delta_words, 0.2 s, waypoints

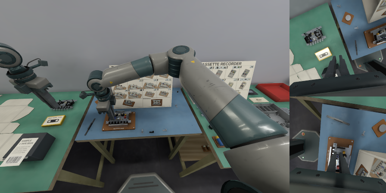R -191 492 327, 0 100 0, -5 0 100, 11. L -474 388 327, 0 100 0, 99 0 -17, 14. Base. Camera 558, 0 70 71, 100 0 0

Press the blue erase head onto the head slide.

R left 1 down 1 near 1 ccw 1 close 11 B500500500
